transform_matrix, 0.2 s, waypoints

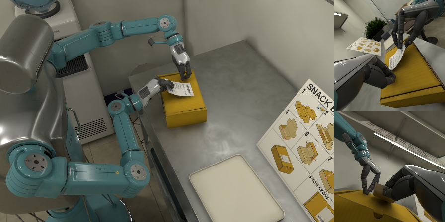R 533 140 970, 80 39 -46, 54 -14 83, 0, tips 15 39 124, 21 50 126, 4 51 126. L 608 209 939, 4 -14 -99, -27 95 -14, 0, tips 14 -44 123, 22 -51 126, 4 -50 124. Base. Camera 392 -746 1788, 9 68 -73, 97 -22 -8
right matrix: -0.257 0.538 0.803 0.533 0.912 -0.139 0.386 0.140 0.319 0.831 -0.455 0.970; gripper: 0.000; thumb: 0.015 0.039 0.124; index: 0.021 0.050 0.126; middle: 0.004 0.051 0.126
left matrix: -0.963 -0.268 0.041 0.608 -0.271 0.953 -0.136 0.209 -0.003 -0.142 -0.990 0.939; gripper: 0.000; thumb: 0.014 -0.044 0.123; index: 0.022 -0.051 0.126; middle: 0.004 -0.050 0.124
base: 0.000 0.000 0.000

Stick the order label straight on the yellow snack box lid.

right matrix: -0.224 0.619 0.753 0.543 0.913 -0.138 0.384 0.140 0.341 0.774 -0.534 0.977; thumb: 0.016 0.045 0.122; index: 0.020 0.046 0.123; middle: 0.005 0.048 0.124
left matrix: -0.963 -0.267 0.038 0.608 -0.270 0.953 -0.135 0.209 0.000 -0.140 -0.990 0.933; thumb: 0.017 -0.058 0.116; index: 0.020 -0.039 0.120; middle: 0.005 -0.045 0.122
